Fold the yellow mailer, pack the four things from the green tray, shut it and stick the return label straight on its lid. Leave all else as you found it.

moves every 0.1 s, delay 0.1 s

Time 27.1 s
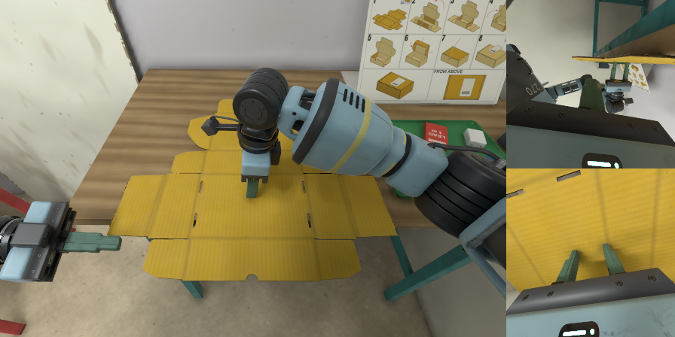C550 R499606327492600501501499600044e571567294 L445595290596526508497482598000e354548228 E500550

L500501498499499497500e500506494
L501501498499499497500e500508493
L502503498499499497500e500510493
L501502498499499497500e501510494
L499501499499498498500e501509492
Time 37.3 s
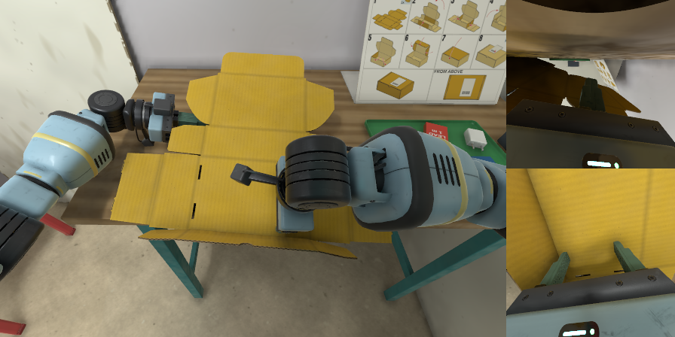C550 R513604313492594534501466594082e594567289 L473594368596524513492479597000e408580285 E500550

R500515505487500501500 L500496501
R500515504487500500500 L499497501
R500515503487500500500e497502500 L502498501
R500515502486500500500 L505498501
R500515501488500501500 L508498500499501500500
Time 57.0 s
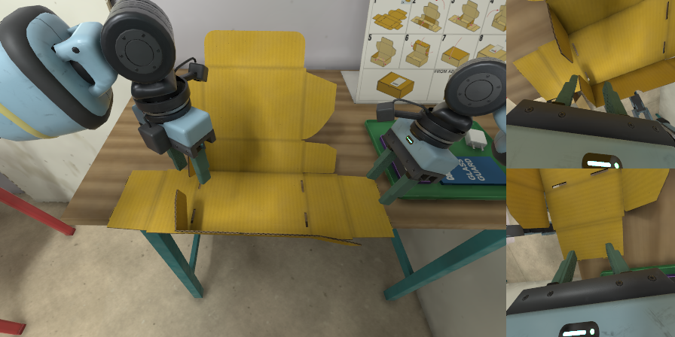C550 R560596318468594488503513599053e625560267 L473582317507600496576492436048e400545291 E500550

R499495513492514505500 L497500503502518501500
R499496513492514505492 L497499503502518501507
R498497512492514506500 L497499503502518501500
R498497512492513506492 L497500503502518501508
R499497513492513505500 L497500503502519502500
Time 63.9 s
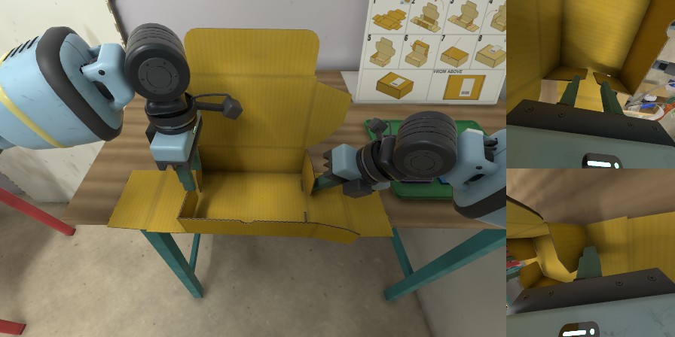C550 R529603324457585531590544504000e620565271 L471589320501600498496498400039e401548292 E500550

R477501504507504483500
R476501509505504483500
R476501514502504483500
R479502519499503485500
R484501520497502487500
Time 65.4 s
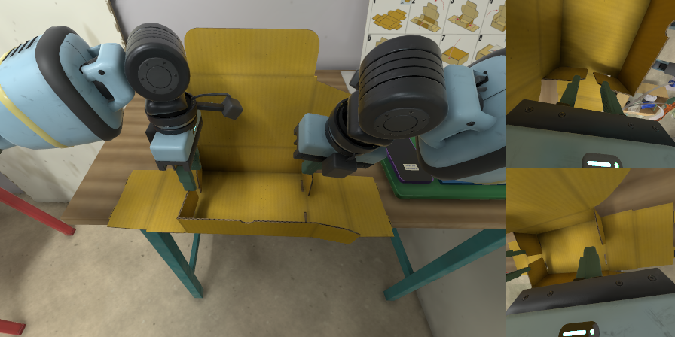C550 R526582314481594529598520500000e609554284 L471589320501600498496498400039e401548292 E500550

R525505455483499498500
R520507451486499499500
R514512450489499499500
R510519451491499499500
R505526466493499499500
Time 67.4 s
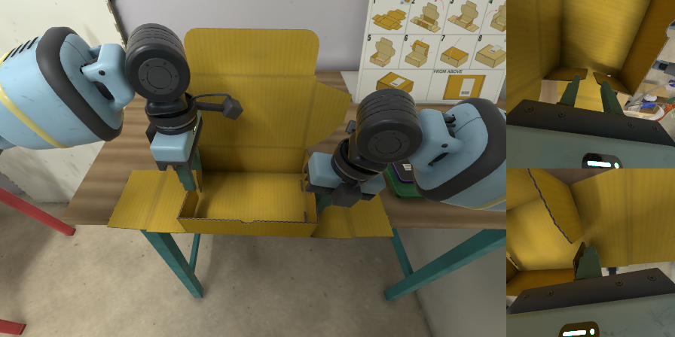C550 R527602311481598502598519497000e607564282 L471589320501600498496498400039e401548292 E500550

R473502495495500495500
R475503489496499495500
R479503484497500496500e479498511
R485502484498500496500
R498492497
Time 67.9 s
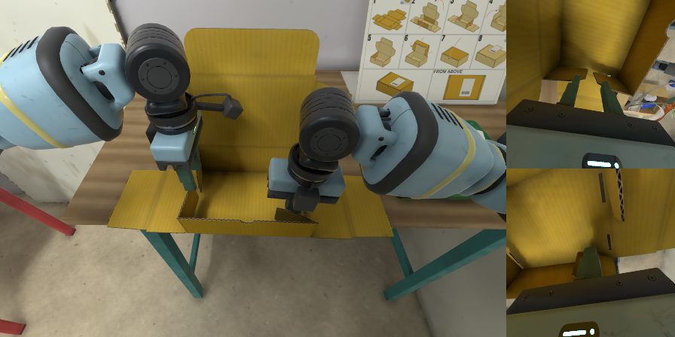C550 R515603304490599496599510496000e594564289 L471589320501600498496498400039e401548292 E500550

R510481512
R512471518
R507465517500500501500e505474504
R503463513501500503500e507468503
R503467509502500505500e510476499
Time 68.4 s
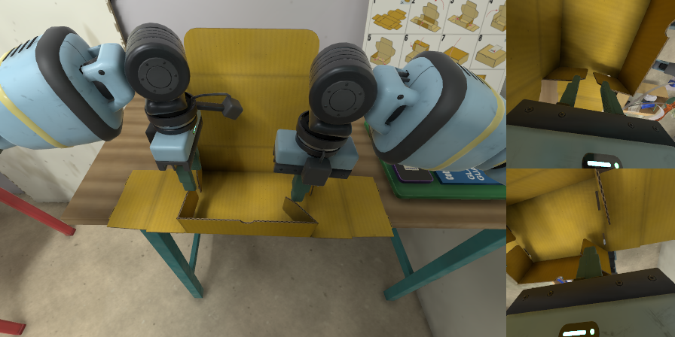C550 R519587310489599496599511496000e597552291 L472589320501600498496498400039e401548292 E500550

R515482502504500507500
R530496496506501509500
R542504491507501510500
R547504489508501510500
R548504489507501510500
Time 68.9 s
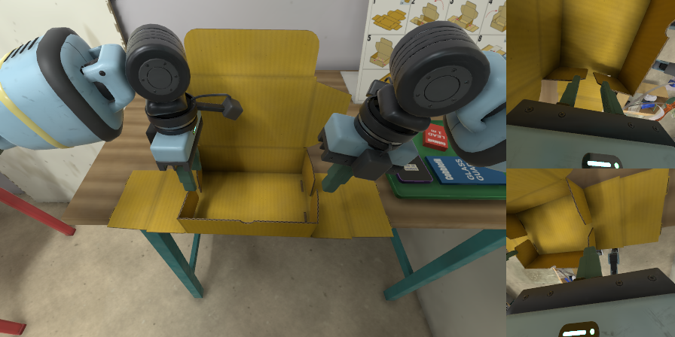C550 R536583307472596508596528497000e619554275 L471590320501600498496498400039e401548292 E500550

R543504490506500509500
R526503494504500505500
R509501499
hold
hold
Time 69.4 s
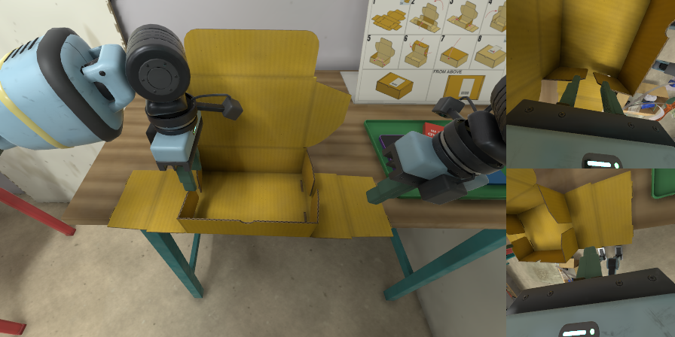C550 R548584304464592515593536499000e632554259 L472590320501600498496498400039e401548292 E500550

hold
hold
R499501503
R499502504
R499502503
hold
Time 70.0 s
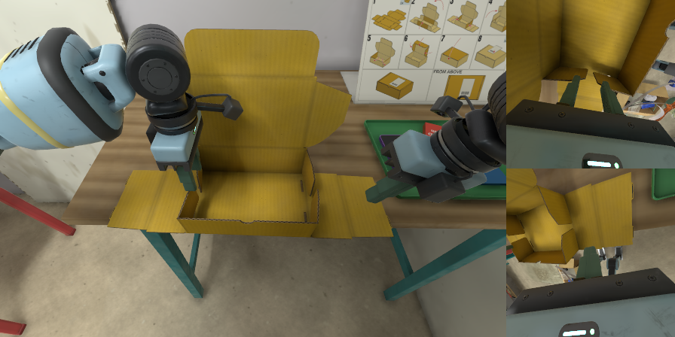C550 R548584305465592514593536499000e632554260 L471590320501600498496498400039e401548292 E500550

hold
R515514499503500504500
R530527497506501509500
R539533495508501511500
R538533496508500511500
R534534497507500509500
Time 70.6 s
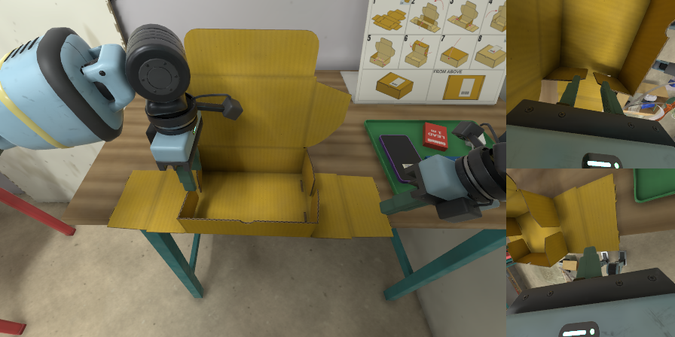C550 R558594303455587522589546501000e641553241 L471590320501600498496498400039e401548292 E500550

R529533498506501508500
R517530499504501505500
R504526501
R495519502
R491512502
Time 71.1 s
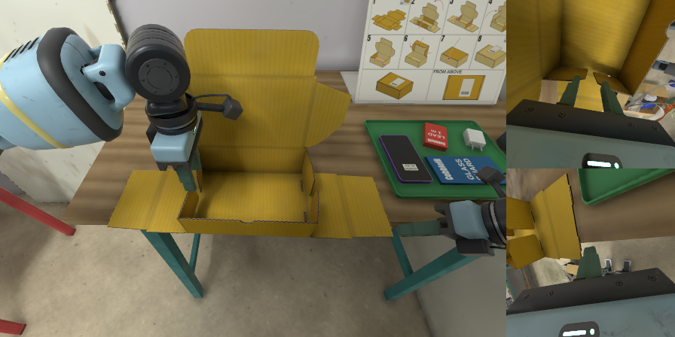C550 R570611301446579530583555506000e645548226 L471590320501600498496498400039e401548292 E500550

R490506502
R489501502
R490492502498499500500
R491483502497499500500
R489472504495499500500
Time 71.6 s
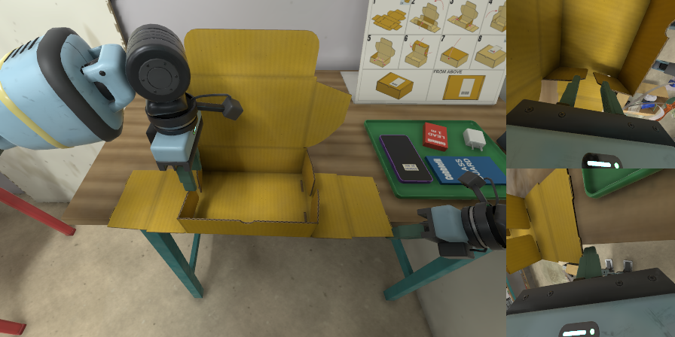C550 R566612301446579529583555505000e644550229 L471590320501600498496498400039e401548292 E500550

R484462505493498500500
R476458508492497498500
R471458511492498495510e486512545
R468462514493499492508e478509557 L497515500
R467467515493499490512
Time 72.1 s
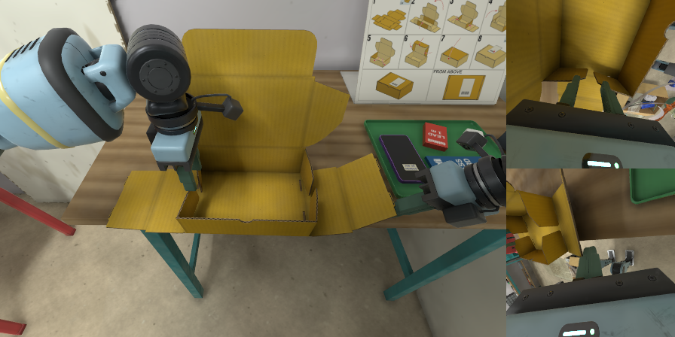C550 R556590305449585517586551501010e638554247 L471590320501600498496498400039e401548292 E500550

R467474516494499487500
R467480516496500484520
R465488516500501484500
R465495516503502486518
R470497514506502488500
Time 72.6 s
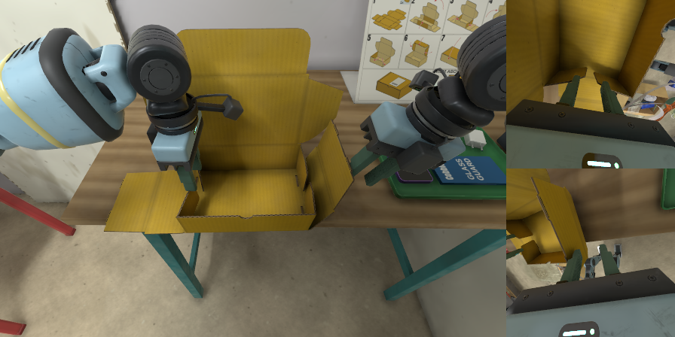C550 R539579312473596511596528498041e617552277 L472590320501600498497498400039e401548292 E500550

R475499512508502490515
R483504510510502491500
R489509510512502491510
R493512509512502492500
R495513509511502493506
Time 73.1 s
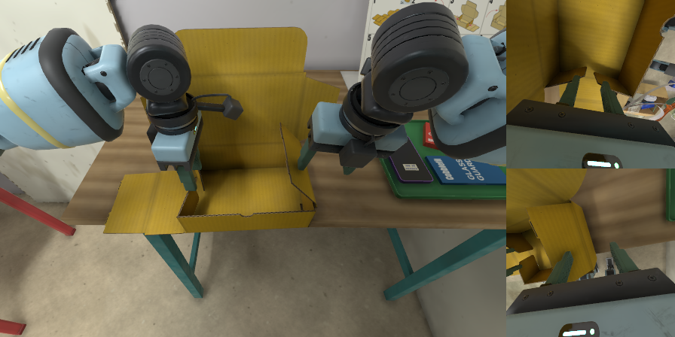C550 R529580317491595528600510498072e605550286 L471590320501600498497498400040e401548292 E500550

R496512508510502493500
R497511508508501494500e491498505
R497512507507501496500
R498514506506501498494
R498516504505501499500
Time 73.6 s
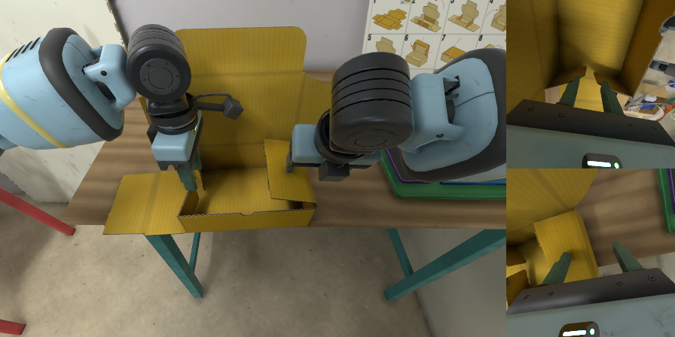C550 R527586320501590544600501497078e602550288 L472590320501600498497498400039e401548292 E500550

R498516504503500499500
R499511503501500499500
hold
R500504501
hold
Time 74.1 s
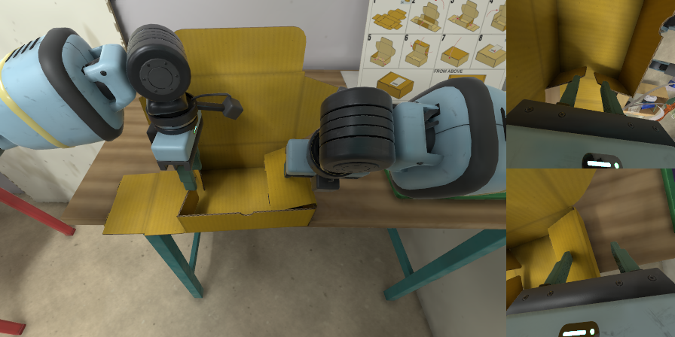C550 R526590321501588547600501497072e601552288 L472590320501600498496498400039e401548292 E500550

hold
hold
R498511501502500499494
R497518501503500499500
R497521501
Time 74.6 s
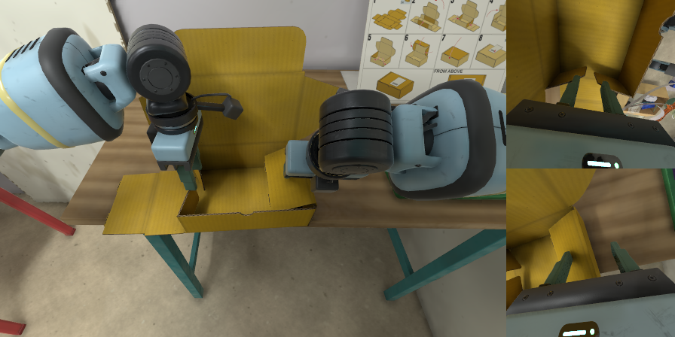C550 R526592321501587550600500496067e601555288 L472590320501600498496498400039e401548292 E500550

R499519501500500499494
R500516500500500498500
R500515499500501497500
R500514499499502493500
R500511499499503490494
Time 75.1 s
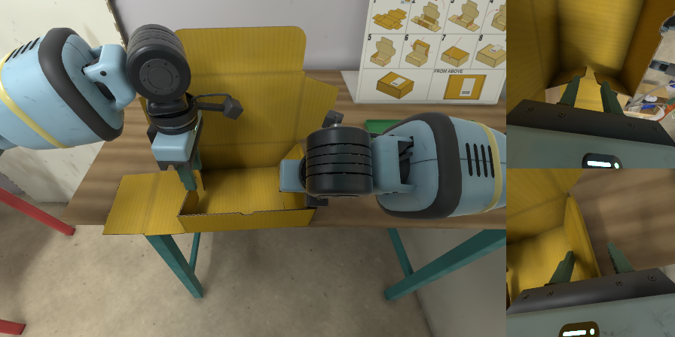C550 R525600321505586551600497495061e598558289 L472590320501600498496498400039e401548292 E500550

R501507499499502492500
R502504500499501496494
R503501501499500499500
R504501501500500502494e508497497
R504500501500499504500
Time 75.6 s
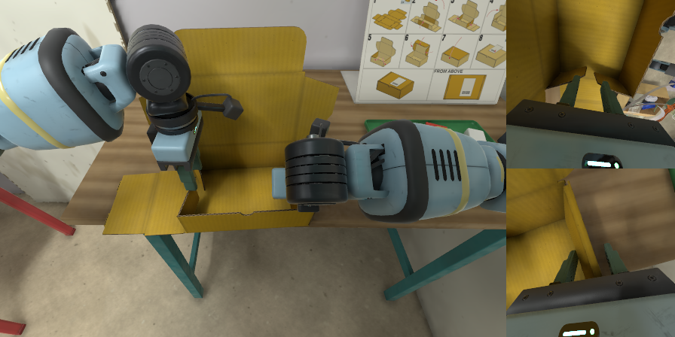C550 R525602321512586550599489494045e596558290 L472590320501600498496498400039e401548292 E500550

R506499501500499506494
R506499500500498506500
R506499501500499505494
R505499501500500503500
R505500501500500500494
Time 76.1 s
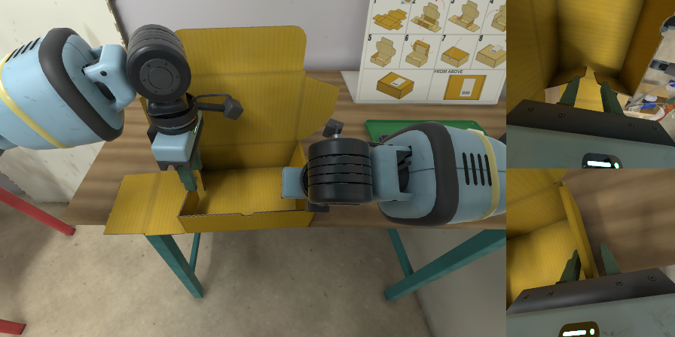C550 R526602321501587550600501497035e603559286 L472590320501600498496498400039e402548292 E500550

hold
R504500502500501499494
hold
R504500502500502499494
hold
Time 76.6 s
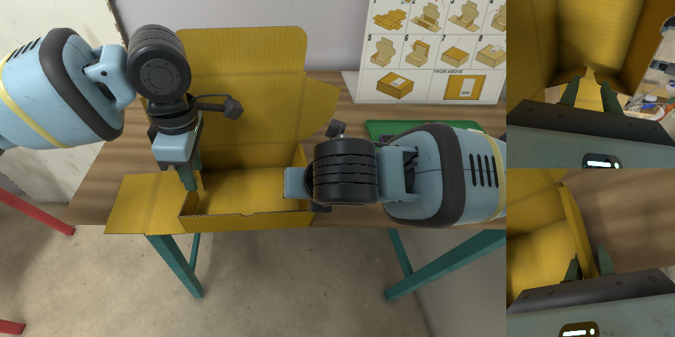C550 R526602320500587550600501498021e603559286 L472590320501600498496498400039e402548292 E500550

R504499502501502499494
hold
R505500502500501499494
hold
R506500502500502499496
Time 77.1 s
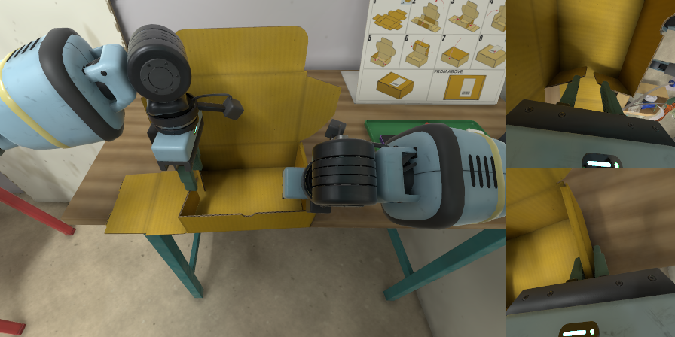C550 R526602320500586550600501498013e603559286 L472590320502600498496498400039e402548292 E500550

hold
hold
hold
R506501503500502498497
R506503503
R506505503500503498497
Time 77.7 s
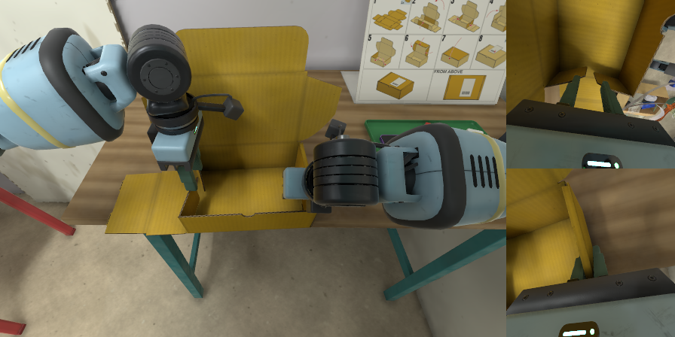C550 R526602320499586550600501499011e603559286 L472590320502600498496498400039e402548292 E500550

R506507503
R506508503
R506510503
R506511503
hold
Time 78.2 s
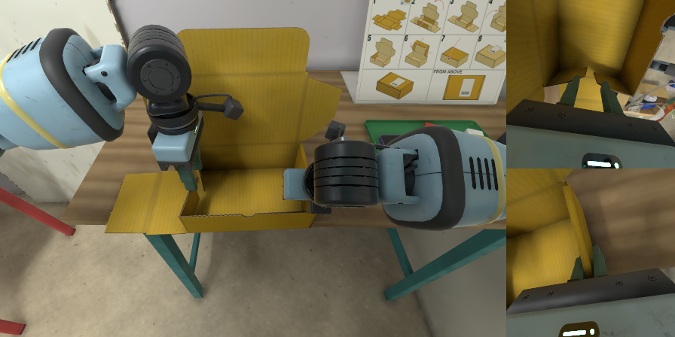C550 R526603321499586550600502499010e603560286 L472590320501600498496498400039e402548292 E500550

R506511503
hold
hold
hold
R506508503
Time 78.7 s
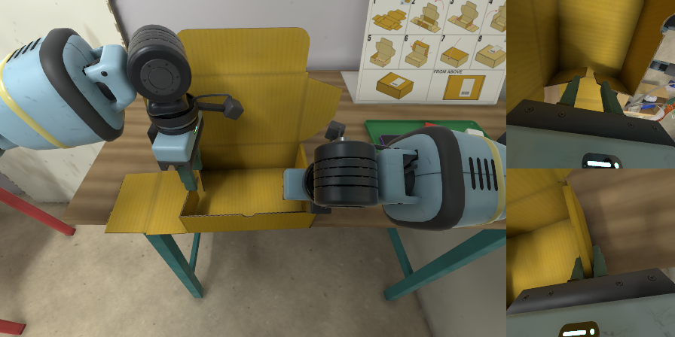C550 R526603321499586550600502499010e603560286 L472590320501600498496498400039e402548292 E500550

R506504503
R506500503
R506497503
hold
hold
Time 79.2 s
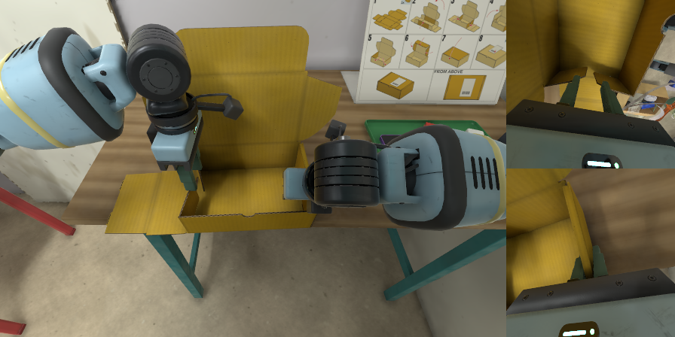C550 R526602320499586550600501499010e603560286 L472590320501600498496498400039e402548292 E500550

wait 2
R506503503
R506506503
R506509503
R506511503
R506514503e500502500
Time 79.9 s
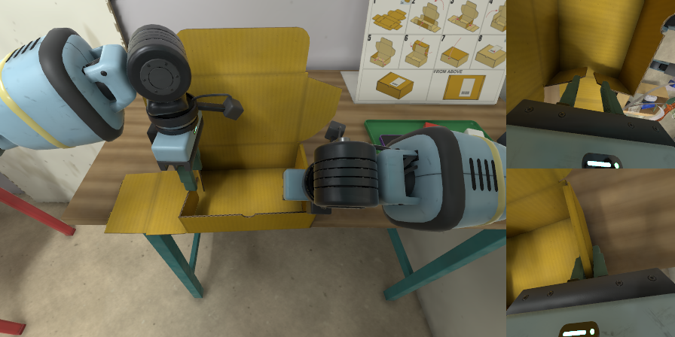C550 R526603320499586551600502499010e603560286 L472590320501600498496498400039e402548292 E500550

R506515503
R506515503
hold
hold
L497505499
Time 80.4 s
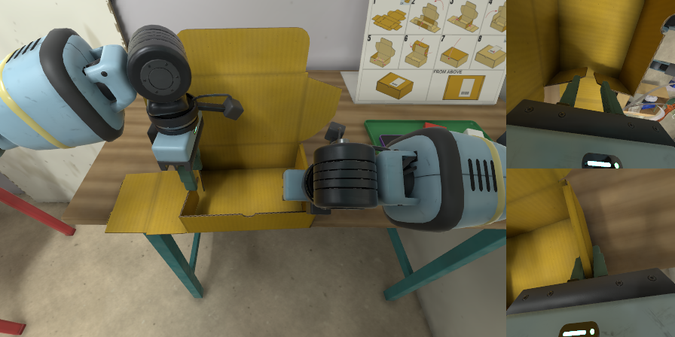C550 R526603321499586551600502499011e603560286 L472590320501600498496498400039e402549292 E500550

L497496499
R505513503499503498500 L497489499498499501500
R504511502 L497484501499498500500
R500506499499501499497 L493483502501494497500
R497502496499500499500 L489486502502489494500e482493491
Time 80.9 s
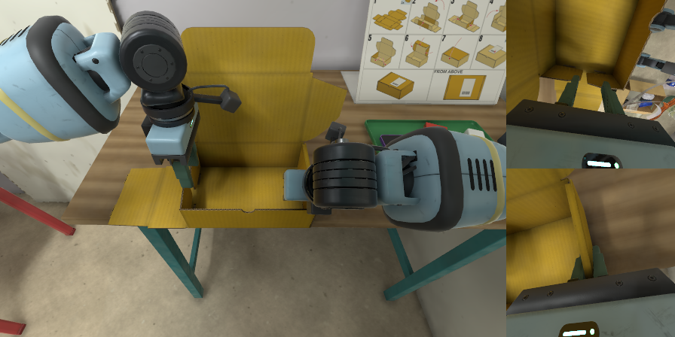C550 R526603320501586551600501498010e603560286 L470584319501600497499497400042e400546291 E500550

R496501493 L485488501503486493500
R498500491500500500500 L484489501503484492503
R499501490 L486491501503484492500
R500501490 L488491502503484492495
R500502493 L490491506503484492500
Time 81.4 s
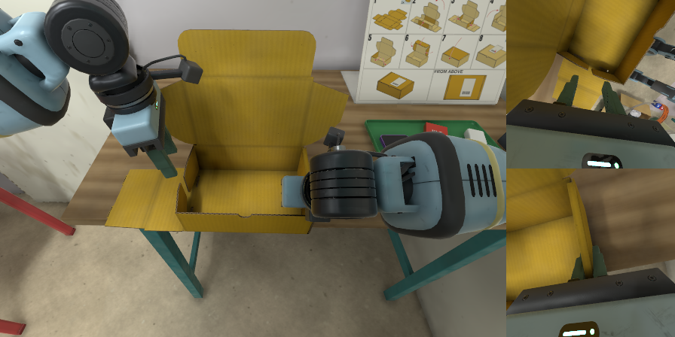C550 R525603316501586550600500498009e602560286 L463578320515599505526501403045e387545284 E500550

R500503497 L492490511503484491485
R500505499 L494490519503484491500
R500507500 L496491526504484492490
L497492532504485492500
L497492534503485492491
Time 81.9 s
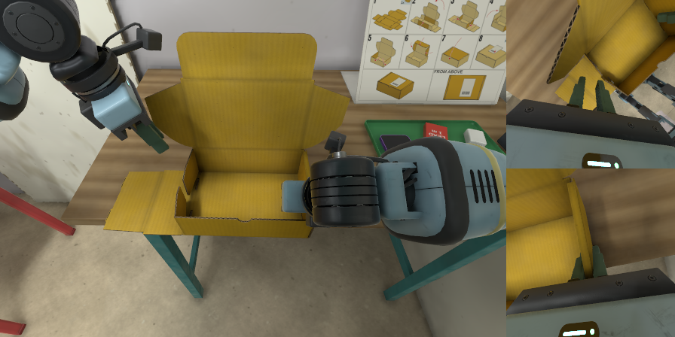C550 R525603315501586550600500498009e602561286 L459573329527595518553500415017e384546281 E500550

L497494530502488494500e502497502
L497496519502491496500
R500507500500499500500 L492501496502494497500
L485507473502495497500
L481512461501494497500
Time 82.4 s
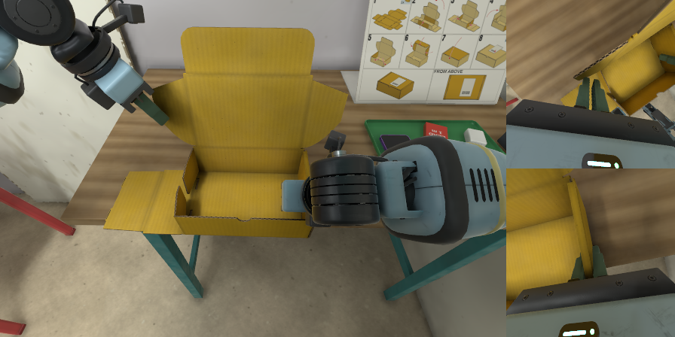C550 R525603315501586550600500498009e602561286 L456571336532591526568497427007e379546276 E500550

L481513459500492496504
L483514462497490494504
L485515465494489492496
L488514470492488491500
L490513474492487490489
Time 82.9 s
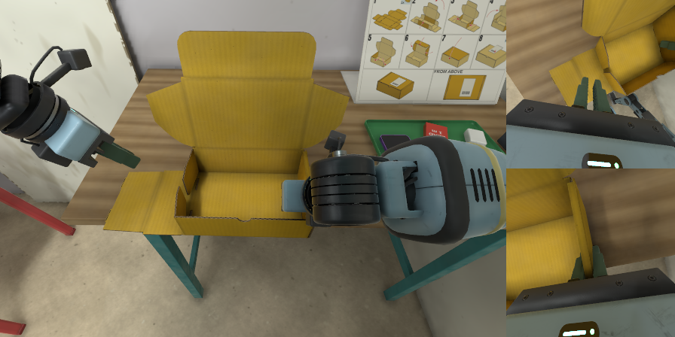C550 R525603315501586550600500498009e602561286 L447578316537589529579487440004e364549257 E500550

L491512477492487490500
L491511480492488490500
L493509485493490491500
L495507489495493493500
L498504494497496497500
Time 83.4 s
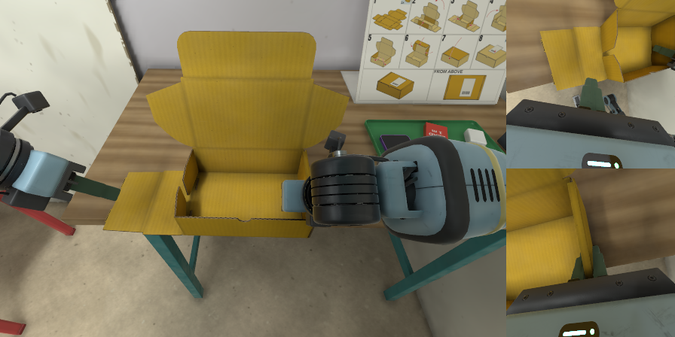C550 R525603315501586550600500498009e602561286 L442584305546585526586465462000e357548242 E500550

hold
hold
hold
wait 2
L500501502
hold
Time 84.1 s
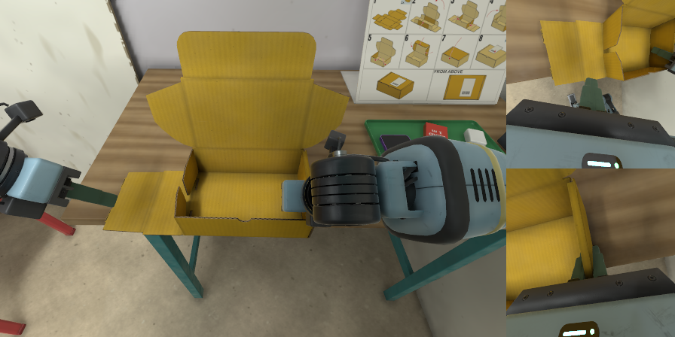C550 R525603315501586550600500498009e602561286 L442584304547585526586464464000e357548242 E500550

hold
hold
L484516501497495495500
L469532501493490491500
L461539500492487490500
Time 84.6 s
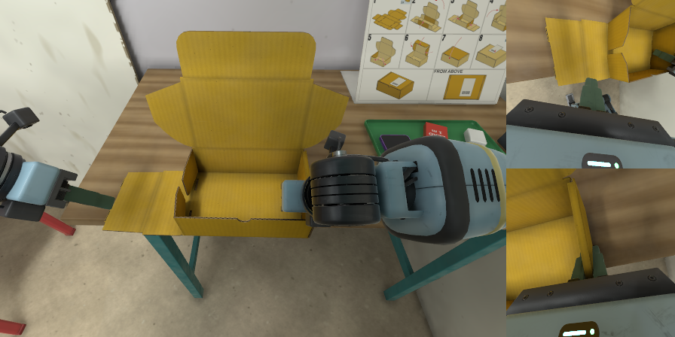C550 R525603315501586550600500498009e602561286 L435591304550583525586456472000e355547235 E500550

L463539501493487490500
L472537501494490493500
L482534501496493496500
L494529501498497498500
L503522500
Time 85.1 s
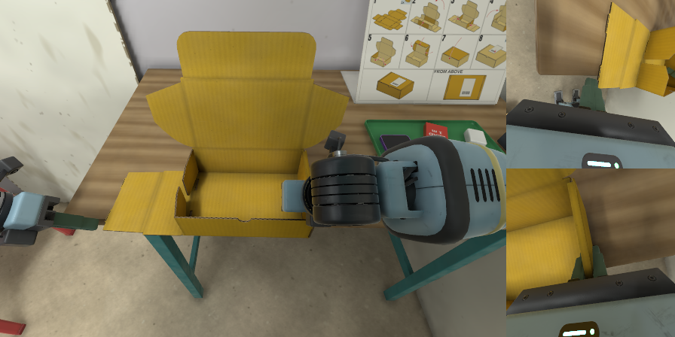C550 R525603315501586550600500498009e602561286 L423610304556579526583445490000e354546227 E500550

L509512500500500500500
L510504500
L510499500
L510494501499500500500
L510480502496501500500
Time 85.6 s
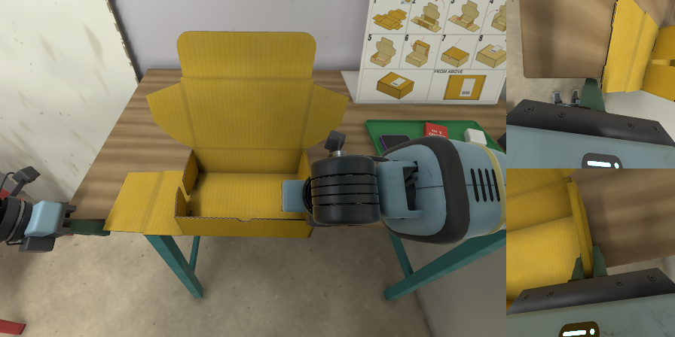C550 R525603315501586550600500498009e602561286 L427612304556579526583445490000e354549229 E500550

L510466502494502500500
L518457505493503501500e503499519
L526456507492503504510e508502534
L532458511492502507507
L535462513493501509510
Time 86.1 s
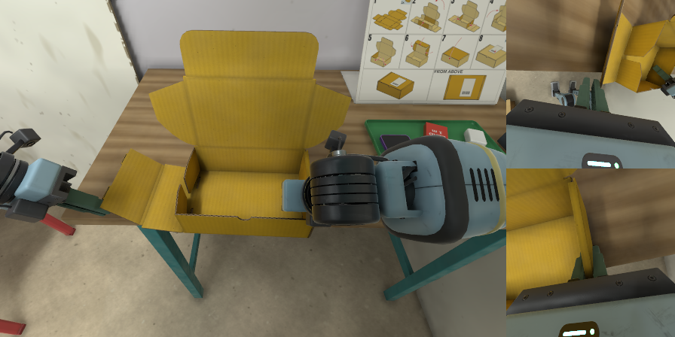C550 R526603315502586550600500497010e602561286 L437591307552585513586449495004e358549243 E500550

L535469514495501513500
L534474515497500516527
L534482514499499516500
L535489513501499515518
L533495512505499513500e536488540
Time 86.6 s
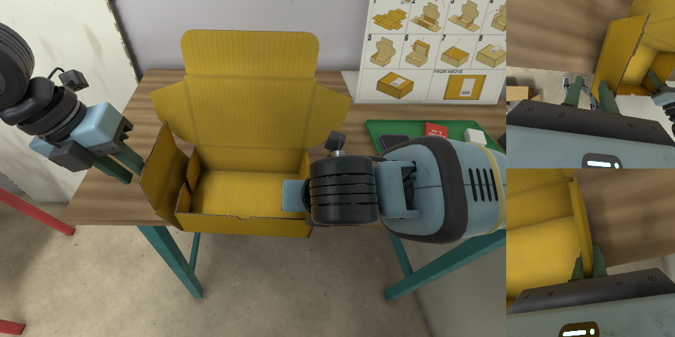C550 R526603315502586550600500497009e602561286 L454579313530595509595470497037e371548268 E500550

L529498512508498511516
L520503510511498510500
L512508509512498509512
L507511508513498507500
L506512509512498507506
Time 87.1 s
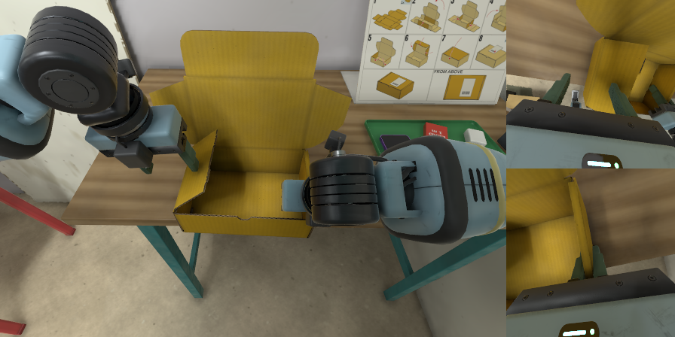C550 R526603315502586550600500497009e602561286 L465581318510595529600491497072e388544284 E500550

L504512509511498507500
L503511508510498506500
L502512506508499504500
L503514505506500502494
L503516504504500500500
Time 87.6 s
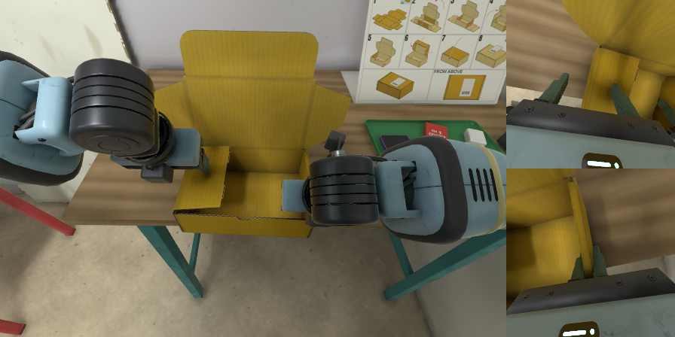C550 R525603315502586550600500497009e602561286 L468586322501590544600500498072e392547287 E500550

L502516503503499500500
L500511502
L500505502501500500500
hold
hold
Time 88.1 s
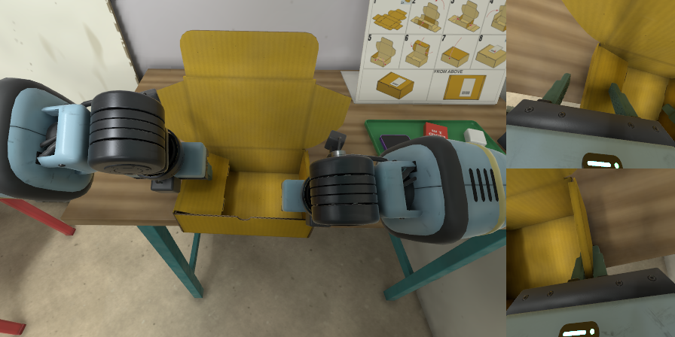C550 R525603315502586550600500497009e602561286 L468590322502588547600499498072e392549286 E500550

L501509501502500501494
L503516501503500501500
L503519500502500500494e502507500
L501518500501500500494
L500516500500499502500
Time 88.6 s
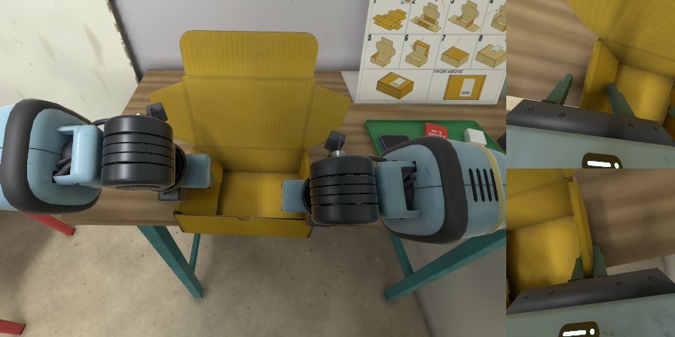C550 R525603315501586550600500497009e602561286 L469596322502586550600499498060e392552286 E500550

L500515500499499504500
L500513499500498507500
L500511499500498510494
L499507499500498508500
L498502500500499503494
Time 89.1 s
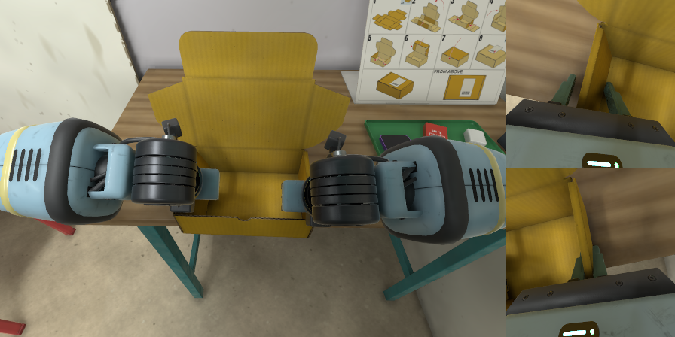C550 R525603315501586550600500498009e602561286 L469602322490586550599511501054e398555289 E500550

L497501501
L496500501499501498494
L497500501500501496500
L496499501500501494494
L496498501500502493500
